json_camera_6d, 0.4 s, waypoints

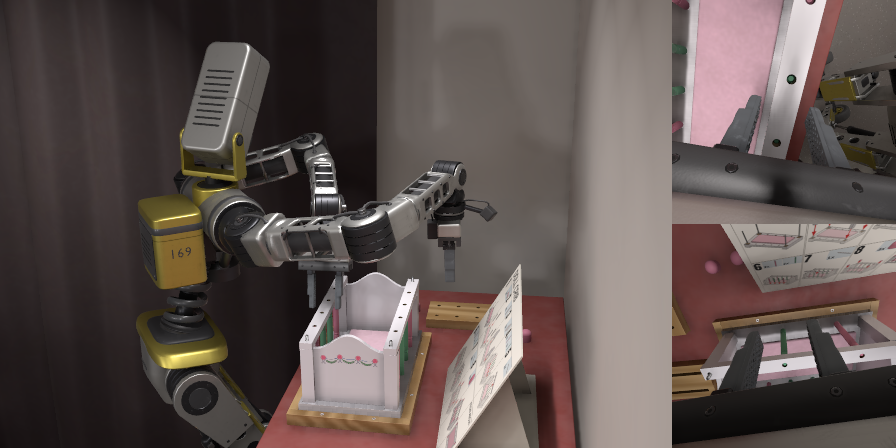R 241 101 1816, 6 96 29, -11 29 -95, 46. L -23 172 1876, -1 100 9, -98 -3 21, 46. Base. Camera 951, -3 -95 -32
{"right": {"position": [0.241, 0.101, 1.816], "rotation": [0.992, -0.020, -0.125, -0.114, 0.291, -0.950], "gripper": 0.046}, "left": {"position": [-0.023, 0.172, 1.876], "rotation": [-0.215, 0.086, -0.973, -0.977, -0.031, 0.213], "gripper": 0.046}, "base": [0.000, 0.000, 0.000]}

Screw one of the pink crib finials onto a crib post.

{"right": {"position": [0.272, 0.121, 1.847], "rotation": [0.916, 0.007, -0.401, -0.390, 0.251, -0.886], "gripper": 0.046}, "left": {"position": [0.004, 0.118, 1.902], "rotation": [-0.047, 0.126, -0.991, -0.999, -0.007, 0.046], "gripper": 0.046}, "base": [0.000, 0.000, 0.000]}
